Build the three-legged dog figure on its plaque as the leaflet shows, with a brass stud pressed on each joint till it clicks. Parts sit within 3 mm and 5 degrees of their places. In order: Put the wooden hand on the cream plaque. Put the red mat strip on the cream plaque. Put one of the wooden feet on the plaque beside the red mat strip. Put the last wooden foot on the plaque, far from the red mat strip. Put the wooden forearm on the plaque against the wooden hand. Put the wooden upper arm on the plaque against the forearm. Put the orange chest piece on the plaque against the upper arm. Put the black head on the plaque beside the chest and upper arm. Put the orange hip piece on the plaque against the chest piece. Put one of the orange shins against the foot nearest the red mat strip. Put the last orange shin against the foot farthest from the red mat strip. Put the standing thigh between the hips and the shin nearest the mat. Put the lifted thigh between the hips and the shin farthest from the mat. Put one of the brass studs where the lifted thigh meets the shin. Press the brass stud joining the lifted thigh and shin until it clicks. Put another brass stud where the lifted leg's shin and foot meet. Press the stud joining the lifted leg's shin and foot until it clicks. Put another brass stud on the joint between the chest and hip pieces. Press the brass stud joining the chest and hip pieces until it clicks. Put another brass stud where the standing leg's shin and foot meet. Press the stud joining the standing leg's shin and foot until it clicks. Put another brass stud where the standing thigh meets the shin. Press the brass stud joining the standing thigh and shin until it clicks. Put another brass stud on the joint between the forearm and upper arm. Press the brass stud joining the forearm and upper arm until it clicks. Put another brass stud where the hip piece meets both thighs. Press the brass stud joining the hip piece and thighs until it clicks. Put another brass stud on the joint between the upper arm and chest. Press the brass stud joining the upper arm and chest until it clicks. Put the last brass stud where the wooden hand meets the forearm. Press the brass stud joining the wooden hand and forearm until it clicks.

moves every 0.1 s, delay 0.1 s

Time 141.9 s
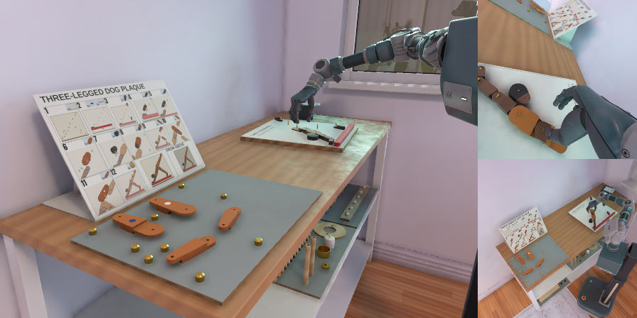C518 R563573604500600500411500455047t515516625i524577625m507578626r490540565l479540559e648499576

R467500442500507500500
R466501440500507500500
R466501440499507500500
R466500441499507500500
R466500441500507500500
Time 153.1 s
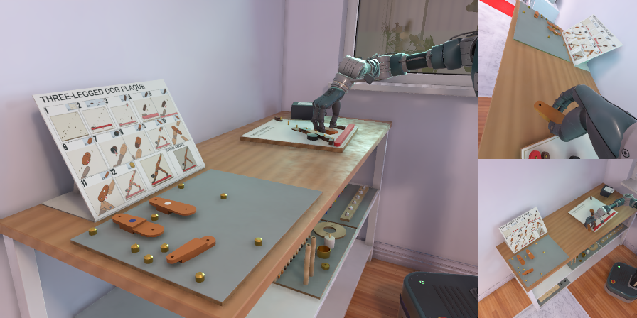C518 R577571555501600501416501446023t515528624i523565625m506566625r490543556l478542551e650523632

R516501564500470500500
R516501565500470500500
R517502565499470500500
R518502565499469500500
R517502565500469500500
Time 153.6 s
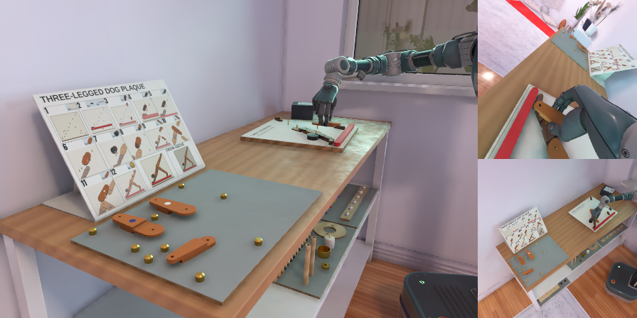C518 R585572589500600500454500411023t515528624i523565625m506566625r490543556l478542551e668521645

R517502564500469500500
R518502564500470499500e501498501
R518503563500470499500e496495499
R516503558501472499500
R514506549501476499500
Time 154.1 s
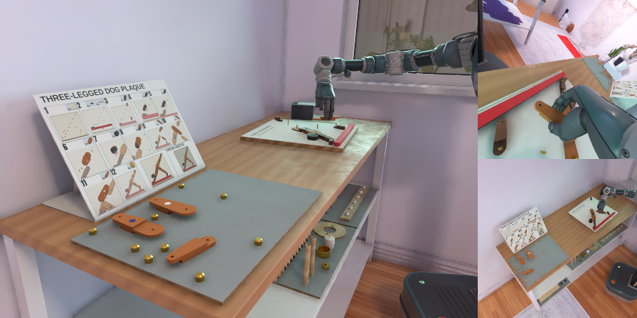C518 R594573621499600499504499400023t515528624i523565625m506566625r490543556l478542551e669520646

R510509533501483499500
R507511519501490499500
R504508507
hold
R501500499
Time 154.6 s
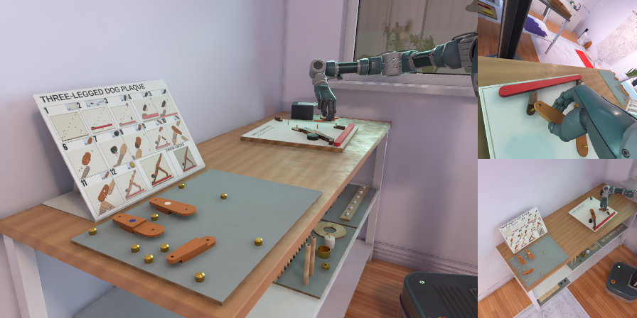C518 R596577631500600500520500402023t515528624i523565625m506566625r490543556l478542551e667521644

hold
R501500499
R502504500
R502508501500499500500
R502506501
hold
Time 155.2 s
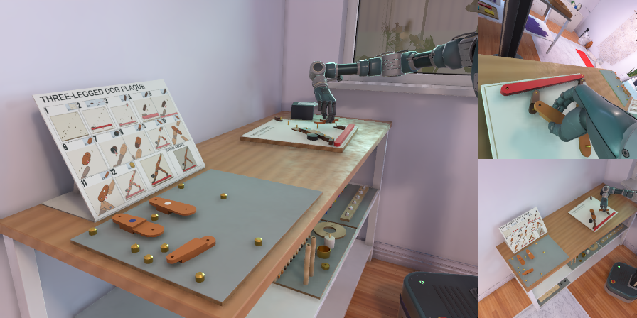C518 R597580632500600500521500402023t515528624i523565625m506566625r490543556l478542551e666522644

hold
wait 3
R502498498
R502497498
hold
hold
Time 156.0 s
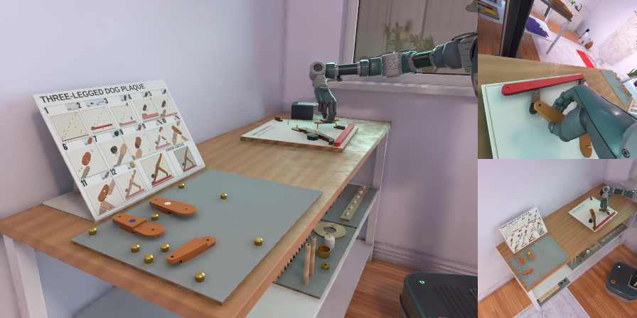C518 R597579632500600500521500402023t515528624i523565625m506566625r490543556l478542551e667522644

R501499499
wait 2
R501501499500501500500
R500503499
R500506499
R501508498
R501509498
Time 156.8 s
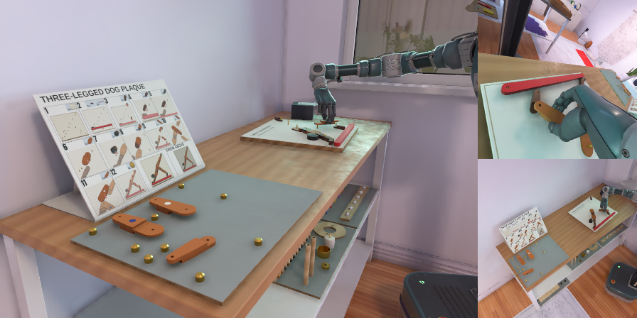C518 R597582632500600500520500402023t515528624i523565625m506566625r490543556l478542551e667523644

R501510498
R501509499
R501507499
R501503499
hold
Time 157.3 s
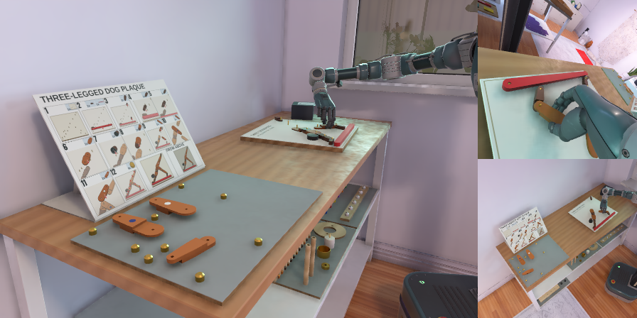C518 R597585632500600500520500402023t515528624i523565625m506566625r490543556l478542551e666524643

hold
Rt501513497i499493498m500494498
Rt500501500i500499500m500499500
Rt500499500i500501500m500501500
Rt500499500i500501500m500502500
Rt500498500i500502500m500502500
Rt500497500i500502500m500502500
Rt500493500i500506500m500505500r500499502l500499501
Rt500492500i500505500m500504500r500498506l501498505
Rr500499504l501499504
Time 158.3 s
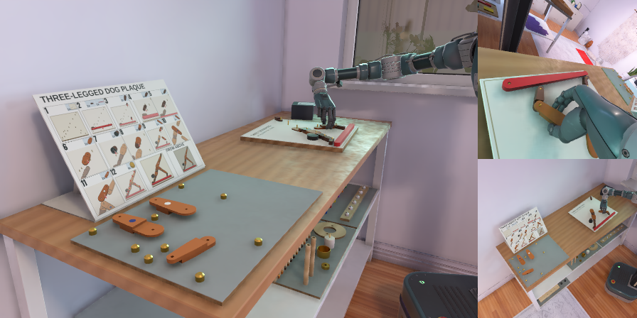C518 R597586632500600500520500402035t515522624i523572626m506572625r490542558l478540552e666524643

Rt501495500r500497504l500500504
Rr500498504l500499504
R501499499l501499504
R501492499
R501480499t500499500r500500502
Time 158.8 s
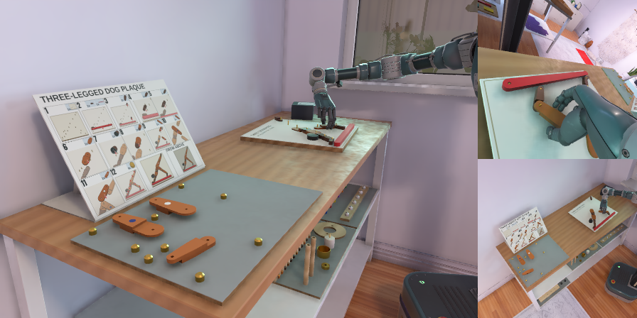C518 R597585632500600500520500402040t515518624i523573626m506573625r490540564l479539559e666524643

R499468493t500502500l500500501
R494460481501498500500t500503500r500501501e493484500
R487463467501496500500
R481476453501495499500
R479491450500495499500
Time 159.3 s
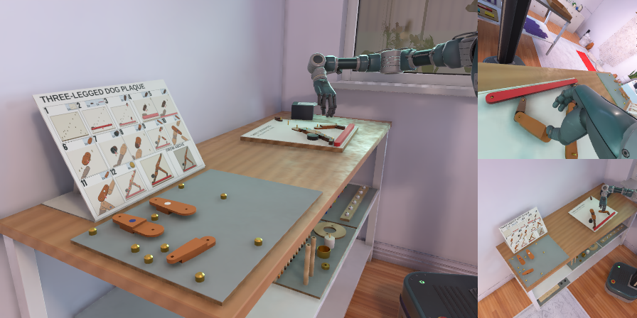C518 R592569621500600501524500403038t516520624i523573626m506573625r490540566l479539560e662519642

R482498456500497499500
R489499470500498500500
R496499485
hold
hold
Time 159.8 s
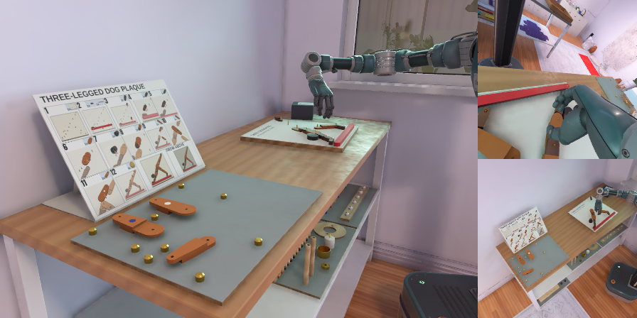C518 R586569608501600501528500404038t516520624i523573626m506573625r490540566l479539560e655520637

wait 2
R501499499
B503503502
B507507505
B513513510
B519519514
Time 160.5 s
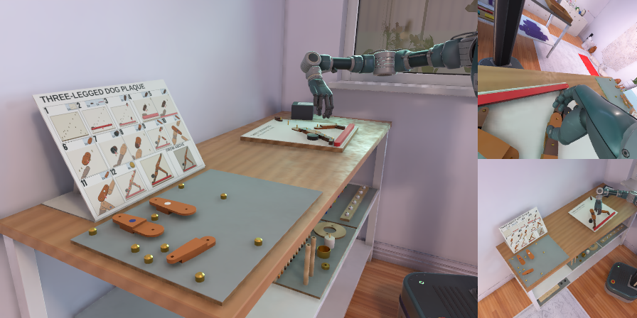C518 R584569606501600501528500404038t516520624i523573626m506573625r490540566l479539560e651520634

B525525518
B530530522
B534535526
B538540529
B541544531
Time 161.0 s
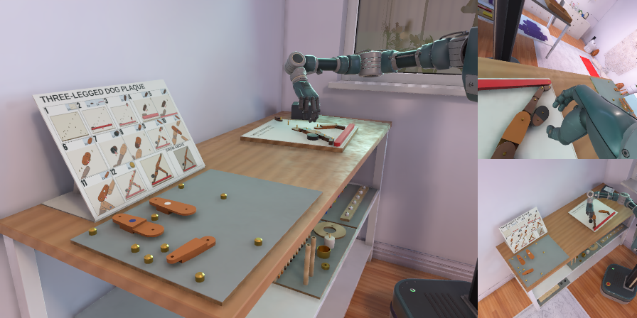C518 R562569583501600501536500407038t516520624i523573626m506573625r490540566l479539560e625520614

B544547534
B547550536
B550552538
B551554539
B552555540
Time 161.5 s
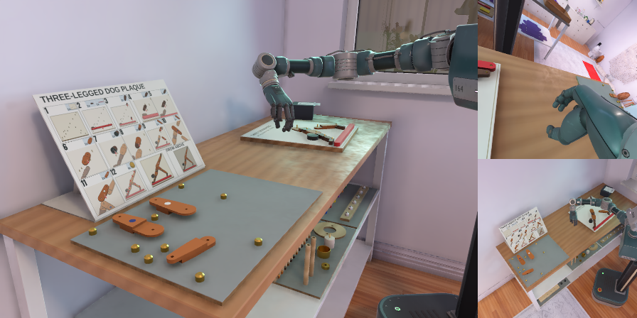C518 R531569540501600501547500412038t516520624i523573626m506573625r490540566l479539560e588520579

B552556541
B552556540
B552555540
B550553538
B548550537
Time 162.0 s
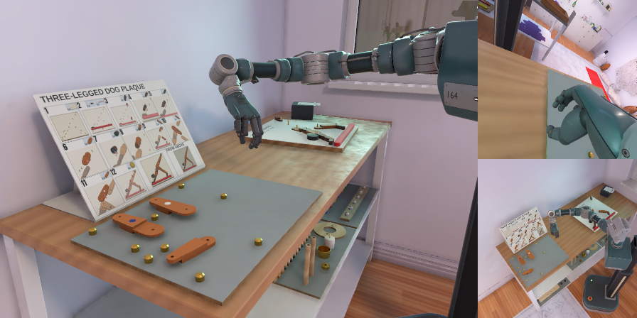C518 R502569488501600501559500419038t516520624i523573626m506573625r490540566l479539560e553520535

B545547534
B545546529
B543544525
B538539525
B531532523
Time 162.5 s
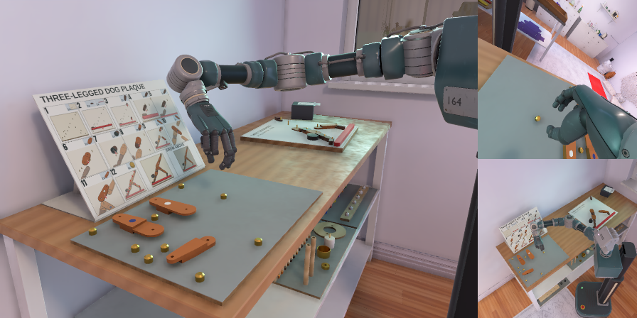C518 R484568442501600501568501427038t516520624i523573626m506573625r490540566l479539560e529520494

B523524521
B517517517
B511512515
R493506500500500499500 B508509511
hold
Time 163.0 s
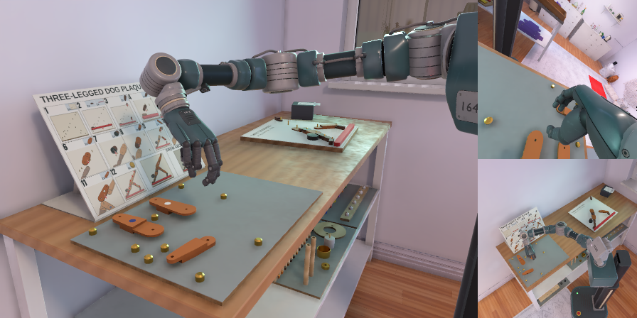C518 R480567421500600501572501431038t516520624i523573626m506573625r490540566l479539560e520520476

hold
R495503502
hold
hold
hold
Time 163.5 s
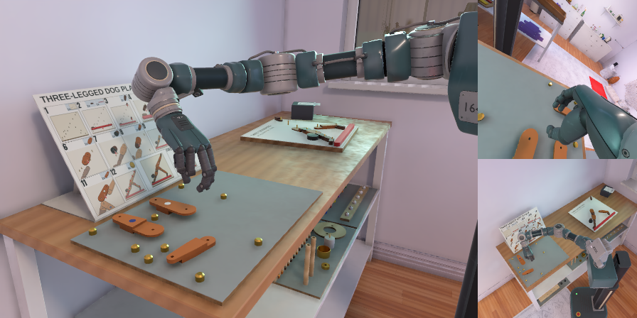C518 R478568420501600501572500431038t516520624i523573626m506573625r490540566l479539560e520521474

hold
hold
R498504487500499500500
R498506473500498500500
R498509457500497500500
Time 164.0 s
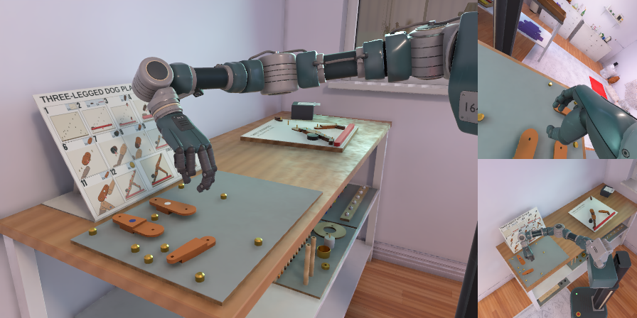C518 R478569418501600501573500431038t516520624i523573626m506573625r490540566l479539560e519521471

R497512448500497500500
R497517447500496500500
R497521453500496500500
R496524469e500503493
R496523483500499501500e501504506
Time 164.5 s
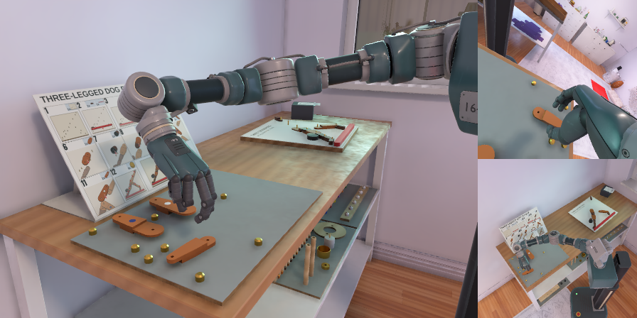C518 R479576394501600502577500436038t516520624i523573626m506573625r490540566l479539560e516525451

R495515494
hold
hold
hold
R496511497
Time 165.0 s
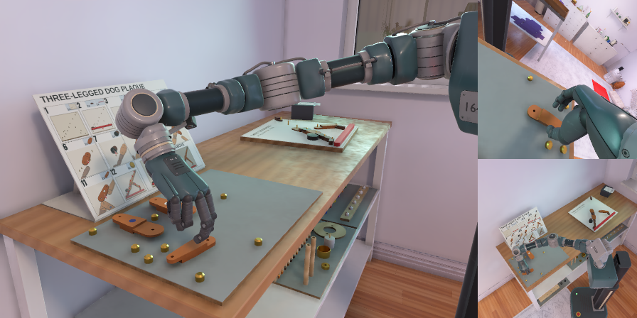C518 R479580392500600501577501436038t516520624i523573626m506573625r490540566l479539560e517526449

R496519497500499500500
R495523497
R494519497
R495513498
hold
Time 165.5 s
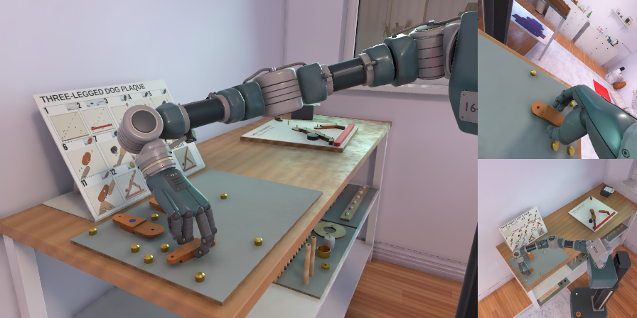C518 R479588392500600501578501437038t516520624i523573626m506573625r490540566l479539560e518529447

hold
hold
Rt499502500i500497500m501497500
Rt499504500i500494500m501495500
Rt500504500m500495500
Rt500504500i500494500m500495500
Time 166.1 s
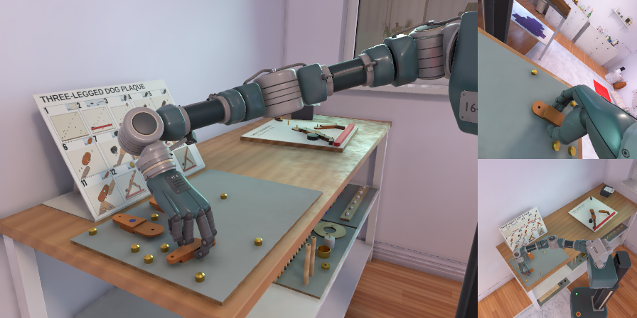C518 R479588392500600501578501437031t515523624i523569626m507569625r490540566l479539560e518529447

Rt500504500i500494500m500495500
Rt500504500i500494500m500495500
Rt500501500i500498500m500499500
Rt501509498i500495498m500496498r500500499l500500499
Rt502518495i499491497m499493497r500500497l501500497
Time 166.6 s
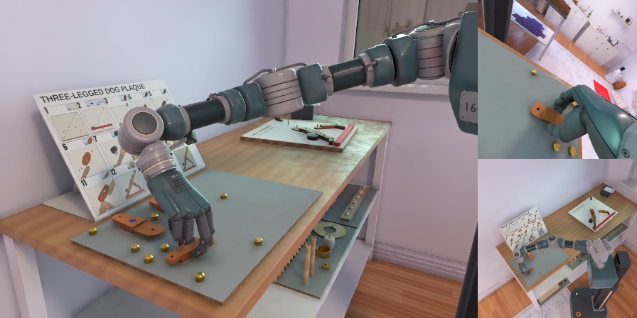C518 R479588392500600501578501437025t515525625i524564626m507565626r490540565l479539559e518529447

Rt502524492i498488495m499490495
R495501497i498488496r500500497l501501497
R496491498t502523493i498487496m500489496r500500497l501500497
R496478500500502500500l500500498
R497465510500508500500r500500497l500500498e500483552
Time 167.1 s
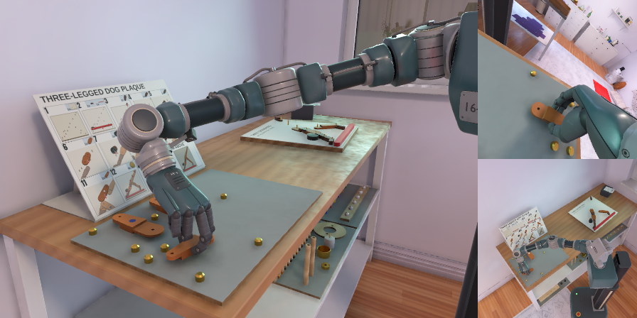C518 R479584392500600501577501436023t515526624i524564625m507564625r490540561l479539555e517528449

R497461524500515500500
R497468542500520499500r500501497l500501498
R498482556500522499500
R498494561500521500500
R498499557500519500500t503523493r499501499l500501498e532489575
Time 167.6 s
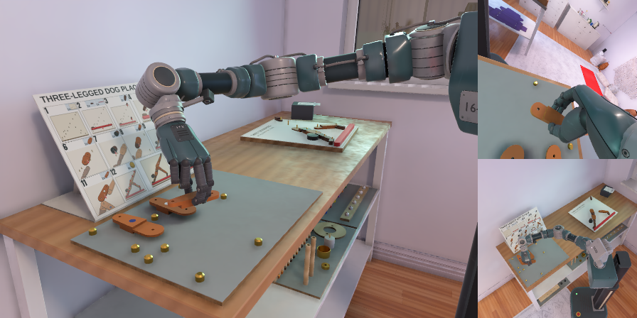C518 R479570415500600502552501415023t515526624i524564626m507564625r490541557l479541552e522523479

R497501546500516500500
R497501534500512499500
R497502518r500501499
R497502506
R497501500500500500500
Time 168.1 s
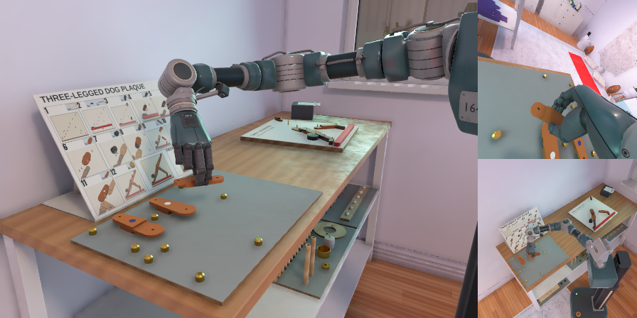C518 R479570430501600501537501407023t515526624i524564626m507564625r490542556l478541551e529521492

hold
hold
R498502499
B497497499
B490491498
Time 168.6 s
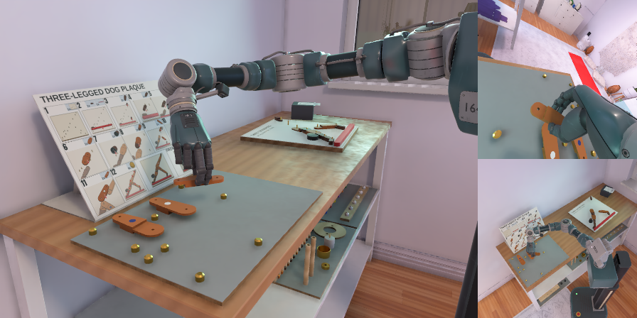C518 R479570431501600501537501407023t515526624i524564626m507564625r490542556l478541551e529521493

B482484496
B474478494
B468473493
B461467491
B455462491
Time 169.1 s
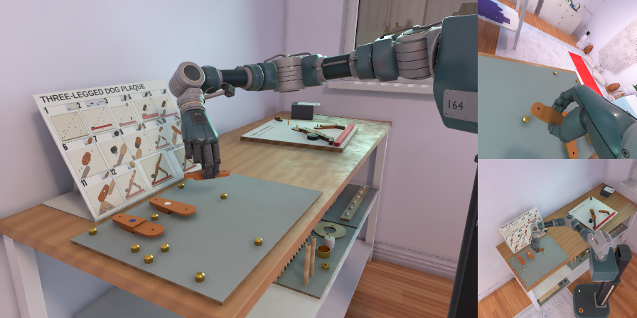C518 R486571451501600501534501406023t515526624i524564626m507564625r490542556l478541551e540520513

B449458491
B446454490
B444452488
B444453485
B445455485
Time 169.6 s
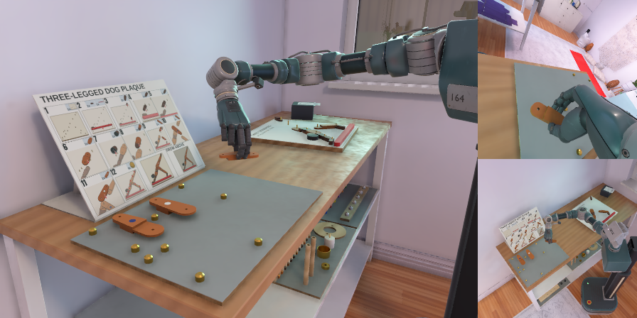C518 R504571485501600502531502405023t515526624i524564626m507564625r490542556l478541551e561520549

B445455484
B446455485
B448457487
B452460488
B457464489
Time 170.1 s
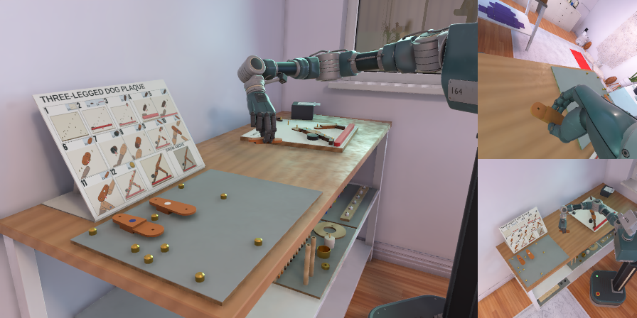C518 R525571524501600501526501404023t515526624i524564626m507564625r490542556l478541551e585520584

B462468491
B468473493
B475479494
B483485496
B491492498
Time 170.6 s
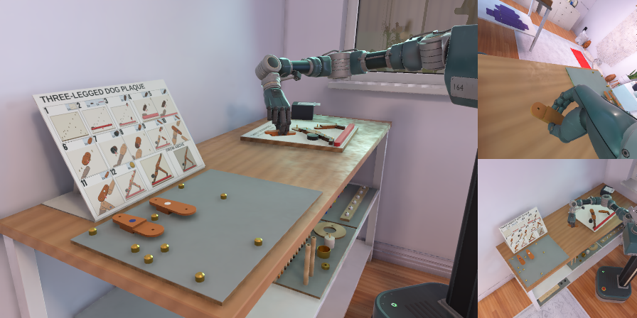C518 R537570544501600501524501403023t515526624i524564626m507564625r490542556l478541551e598520603

hold
hold
Rt504524493r500501500
hold
hold
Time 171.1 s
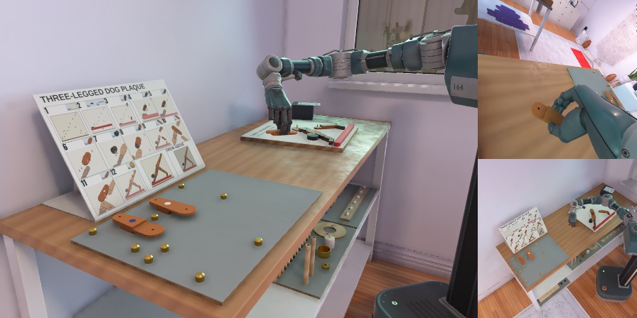C518 R537570545501600501524501403023t516526624i524564626m507564625r490543556l478541551e599520604

hold
hold
hold
R503499511500504500500
R505500525500509500500
R508500543500515500500
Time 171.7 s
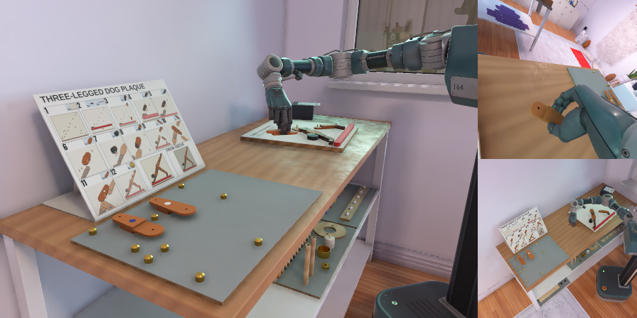C518 R537570548501600501520501402023t516527624i524564626m507564625r490543556l478541551e602519607

R510501553500520501500
R510500561500524501500
R511500564500525500500
R511501566500526500500
R511501566500526500500t502524492
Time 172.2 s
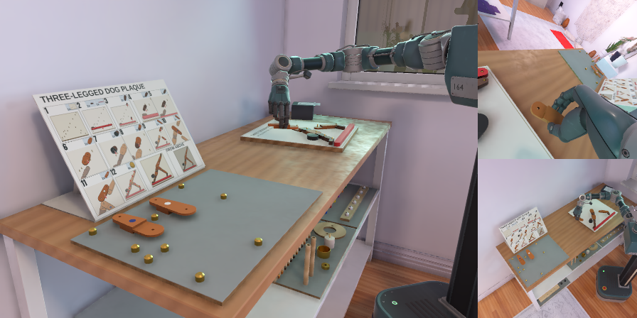C518 R542571577501600501483501402023t516526624i524564626m507564625r490543556l478541551e622512622

R511500566500526501500
R511500566500526501500
R511501567500527500500
R511501567500526500500
R511501566500526500500
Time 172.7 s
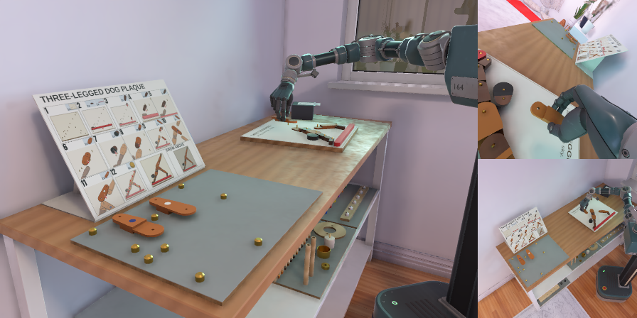C518 R547572611501600500440501420023t516527624i524564626m507564625r490543556l478541551e638502628

R511500566500526500500e517492503
R512501566501526500500e513496502
R511501565501526500500
R510503559500524500500
R509504551500520501500
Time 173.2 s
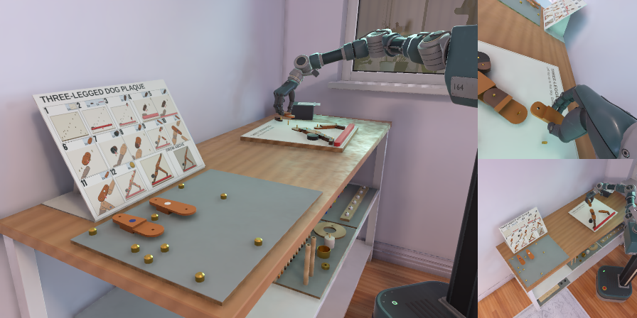C518 R552573645501600500411501455023t516527624i524564626m507564625r490543556l478541551e644499629

R506508535501514500500
R504510520501508500500
R502508507
hold
hold
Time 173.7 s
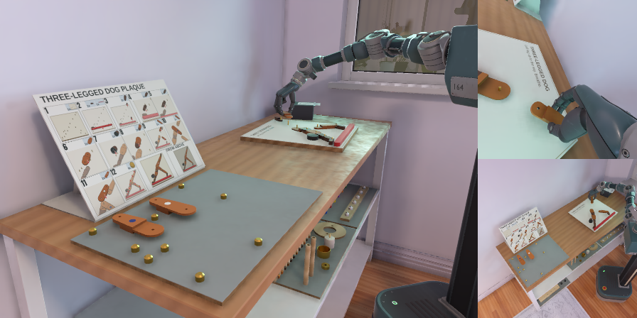C518 R554576659500600500404500472023t516527624i524564626m507564625r490543556l478541551e643501629

Rt501523493
R501500499500501500500
R500504498500502500500
R500508497500502500500
R500507497
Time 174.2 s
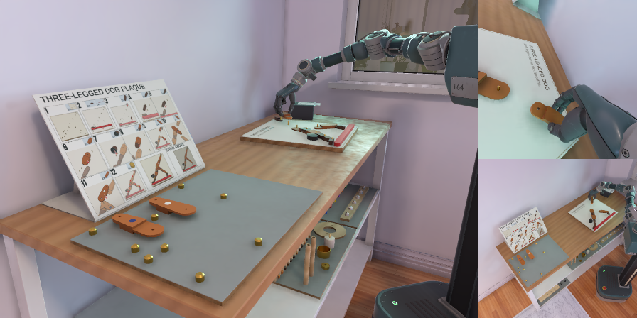C518 R554578659500600500404500473023t515527624i524564626m507564625r490543556l478541551e643501629

R500502498500501500500
hold
hold
hold
R501499499500501500500
hold
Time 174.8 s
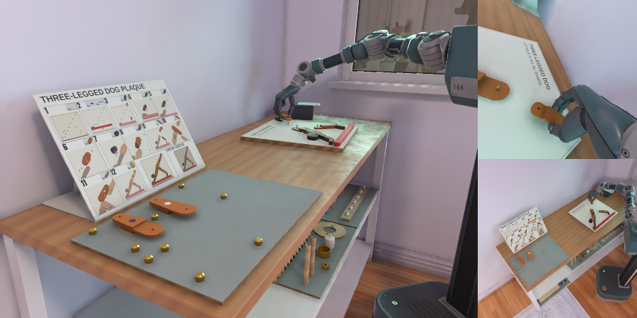C518 R554579659500600500403500475023t515527624i524564626m507564625r490543556l478541551e642501629

R502500499500501500500
R502502499
R501503499
R500503499
R501502499
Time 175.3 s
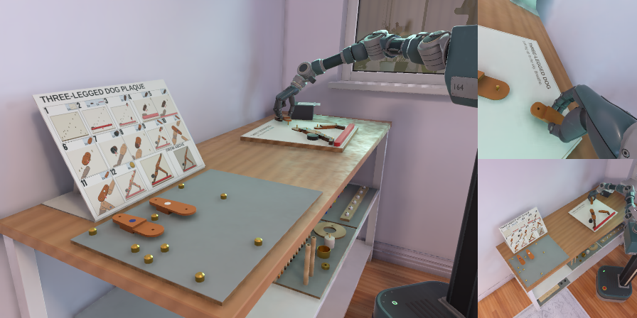C518 R554580659500600500403500476023t515527624i524564626m507564625r490543556l478541551e642501629

hold
hold
hold
R501503499
R501507499
R501510498
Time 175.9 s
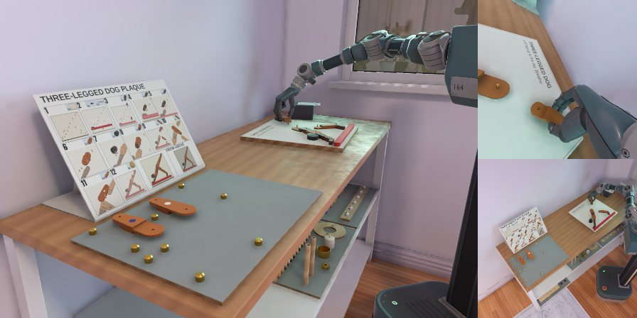C518 R554582659501600500403500476023t515527624i524564626m507564625r490543556l478541551e641502629

R501509498
R501506498
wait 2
Rt502518495i499490497m499492497
Rt501506499i500497499m500497499
Rt500499500i500501500m500501500
